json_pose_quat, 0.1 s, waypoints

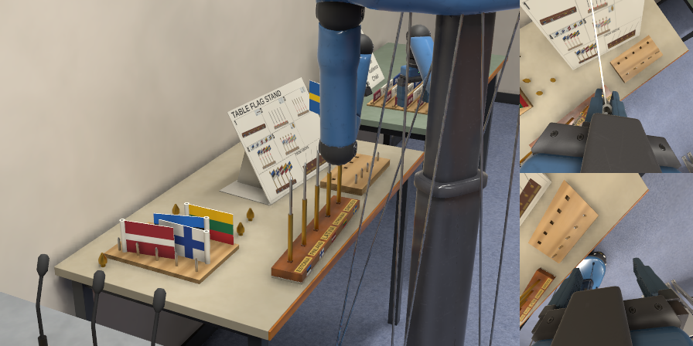R 518 -373 1033, 0 0 -100, 0 -100 0, 94. L 384 7 1128, 48 -7 -87, -17 -99 -1, 17. Base. Camera -1478 1220 1865, 82 -41 -40, -45 -89 -1
{"right": {"position": [0.518, -0.373, 1.033], "rotation": [0.001, 1.000, 0.000, 0.001], "gripper": 0.094}, "left": {"position": [0.384, 0.007, 1.128], "rotation": [0.015, 0.964, -0.083, 0.253], "gripper": 0.017}, "base": [0.000, 0.000, 0.000]}

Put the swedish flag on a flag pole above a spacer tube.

{"left": {"position": [0.382, 0.008, 1.125], "rotation": [0.009, 0.964, -0.085, 0.250], "gripper": 0.000}}
